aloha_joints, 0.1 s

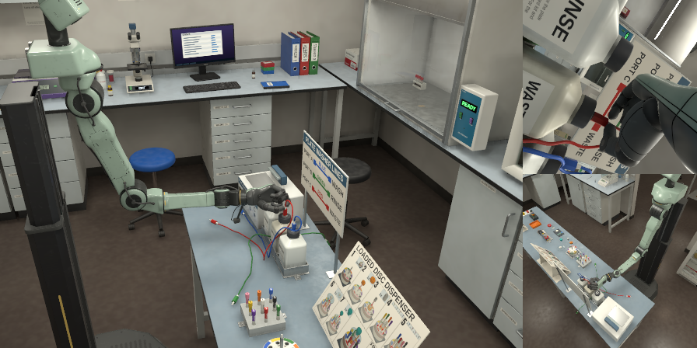R joints 4 11 76 -113 -17 30, 760 -155 219, 55 -83 -3, 83 54 13, 2, tips 21 41 129, 24 72 130, 8 53 87, -13 48 78. Torso joints 825. Base. Camera 175 -1668 1208, 27 85 -46, 95 -30 1
[0.073, 0.186, 1.326, -1.965, -0.295, 0.522, 0.02, 0.021, 0.041, 0.129, 0.024, 0.072, 0.130, 0.008, 0.053, 0.087, -0.013, 0.048, 0.078, 0.825, 0.000, 0.000, 0.000]

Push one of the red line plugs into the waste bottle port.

[0.076, 0.183, 1.360, -1.741, -0.273, 0.312, 0.07, 0.022, 0.036, 0.129, 0.024, 0.075, 0.131, 0.008, 0.052, 0.089, -0.013, 0.048, 0.080, 0.825, 0.000, 0.000, 0.000]
